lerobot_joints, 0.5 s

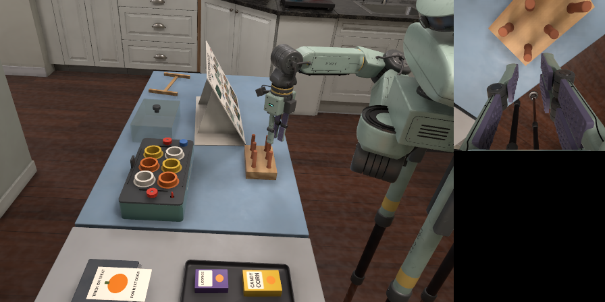R joints 103 105 -67 134 -64 95 64, 493 -166 151, 1 0 -100, -49 -87 0, 26. Torso joints 603. Base. Camera 447 785 710, 17 -82 -55, -97 -23 5
{"j1.pos": 103.1, "j2.pos": 104.9, "j3.pos": -67.2, "j4.pos": 133.6, "j5.pos": -63.9, "j6.pos": 95.1, "j7.pos": 64.1, "grip.pos": 22, "t1.pos": 603.1, "forward.pos": 0.0, "left.pos": 0.0, "turn_left.pos": 0.0}

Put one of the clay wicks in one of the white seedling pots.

{"j1.pos": 102.6, "j2.pos": 104.0, "j3.pos": -69.9, "j4.pos": 134.4, "j5.pos": -66.0, "j6.pos": 94.0, "j7.pos": 64.4, "grip.pos": 22, "t1.pos": 603.1, "forward.pos": 0.1, "left.pos": 0.1, "turn_left.pos": 0.0}
